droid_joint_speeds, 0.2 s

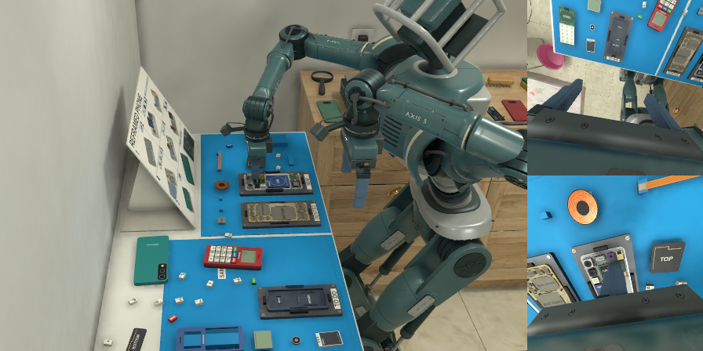R joints 89 39 -105 106 -95 76 -112, 431 -148 30, 0 0 -100, 0 -100 0, 0. L joints 10 121 20 125 133 -95 40, 277 311 319, 0 0 -100, 0 -100 0, 110. Torso joints 349. Base. Camera 556 1292 1032, -8 -82 -57, -100 8 3

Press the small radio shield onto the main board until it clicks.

[-0.16, -0.06, -0.07, -0.13, -0.12, -0.13, -0.04, 1.00, -0.07, 0.03, 0.02, -0.03, 0.00, 0.03, -0.02, 0.00, -0.001, 0.000, 0.000, 0.00]
